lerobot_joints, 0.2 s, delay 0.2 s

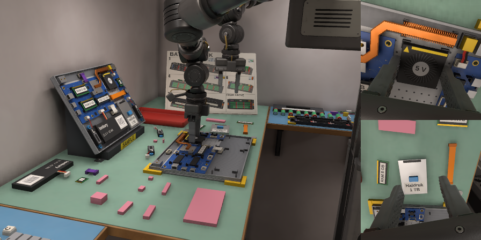R joints 92 56 -120 132 -68 -17 53, 349 -350 973, 0 0 -100, -94 -33 0, 51. L joints 70 -20 -113 63 -68 -10 -2, 409 -110 849, 0 0 -100, 5 -100 0, 57. Torso joints 871. Base. Camera 95 987 1222, 30 -91 -27, -95 -32 3
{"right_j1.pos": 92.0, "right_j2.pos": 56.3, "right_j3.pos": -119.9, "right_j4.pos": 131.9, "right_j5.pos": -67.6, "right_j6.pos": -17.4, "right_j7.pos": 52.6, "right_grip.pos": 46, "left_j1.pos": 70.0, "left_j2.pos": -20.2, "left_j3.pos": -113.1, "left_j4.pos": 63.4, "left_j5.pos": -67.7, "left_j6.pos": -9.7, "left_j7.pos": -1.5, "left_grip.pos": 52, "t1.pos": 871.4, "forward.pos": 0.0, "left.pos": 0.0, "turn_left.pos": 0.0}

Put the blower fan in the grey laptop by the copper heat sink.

{"right_j1.pos": 92.0, "right_j2.pos": 56.3, "right_j3.pos": -119.9, "right_j4.pos": 131.9, "right_j5.pos": -67.6, "right_j6.pos": -17.3, "right_j7.pos": 52.6, "right_grip.pos": 46, "left_j1.pos": 69.8, "left_j2.pos": -20.2, "left_j3.pos": -113.2, "left_j4.pos": 63.1, "left_j5.pos": -67.5, "left_j6.pos": -9.7, "left_j7.pos": -1.7, "left_grip.pos": 65, "t1.pos": 871.3, "forward.pos": 0.0, "left.pos": 0.0, "turn_left.pos": 0.0}
